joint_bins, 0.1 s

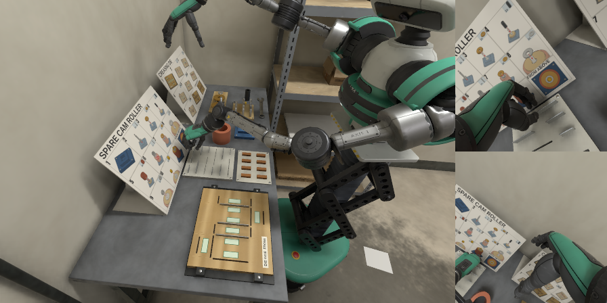R joints 106 24 -77 55 -107 82 -150, 656 -160 432, -3 1 -100, 100 0 -3, 96, tips 15 -12 123, 21 106 124, 4 106 125, -13 107 122, -28 104 102. L joints 61 2 -68 54 21 -57 52, 637 -37 65, 10 1 -100, -99 9 -9, 12, tips 15 -33 124, 24 -60 125, 6 -60 125, -10 -40 65, -21 -39 60. Torso joints 364. Base. Camera 506 624 657, -1 -73 -68, -100 -1 3

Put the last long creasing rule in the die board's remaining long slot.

128 128 128 128 128 128 128 255 128 128 128 128 128 128 128 128 128 128 128 128 128 128 128 129 126 123 123 130 132 131 31 128 128 128 128 128 128 128 128 128 128 128 128 128 128 128 128 128 128 128
